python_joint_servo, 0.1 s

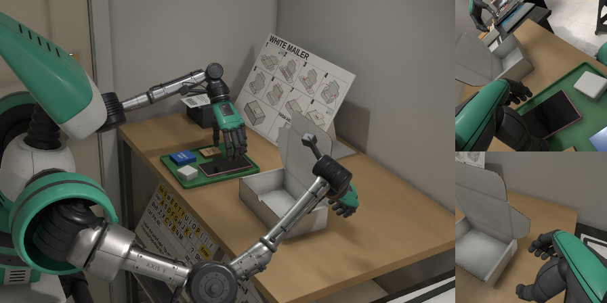R joints 73 29 -23 74 64 -88 20, 671 -193 959, -17 48 -86, 98 18 -10, 60, tips 15 9 124, 21 85 125, 4 85 125, -13 85 122, -28 87 109. L joints 81 36 -41 52 92 -98 -77, 630 270 880, 0 -1 -100, -4 100 -1, 81, tips 15 1 124, 21 -95 125, 4 -95 125, -12 -95 122, -28 -96 107. Torso joints 167. Base. Camera -95 -1323 1834, 37 80 -48, 91 -41 2
right.servo_j([1.276, 0.505, -0.395, 1.288, 1.110, -1.527, 0.357])
right.gripper.move(0.060)
right.move_thumb(0.015, 0.009, 0.124)
right.move_index(0.021, 0.085, 0.125)
right.move_middle(0.004, 0.085, 0.125)
right.move_ring(-0.013, 0.085, 0.122)
right.move_little(-0.028, 0.087, 0.109)
left.servo_j([1.422, 0.637, -0.719, 0.903, 1.599, -1.715, -1.344])
left.gripper.move(0.081)
left.move_thumb(0.015, 0.001, 0.124)
left.move_index(0.021, -0.095, 0.125)
left.move_middle(0.004, -0.095, 0.125)
left.move_ring(-0.012, -0.095, 0.122)
left.move_little(-0.028, -0.096, 0.107)
torso.move(0.167)
base.move(0.000, 0.000, 0.000)

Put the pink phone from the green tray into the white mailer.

right.gripper.move(0.061)
right.move_ring(-0.012, 0.085, 0.122)
left.servo_j([1.384, 0.639, -0.716, 0.905, 1.594, -1.688, -1.369])
left.gripper.move(0.082)
left.move_little(-0.027, -0.096, 0.107)
